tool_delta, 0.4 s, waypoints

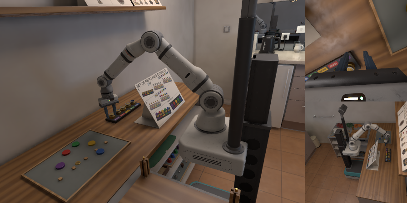R -301 540 1065, 0 100 0, -83 0 -56, 39. Base. Camera 625, -3 40 91, 100 8 0

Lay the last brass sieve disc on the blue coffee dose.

R594618499500501528500 B500500500
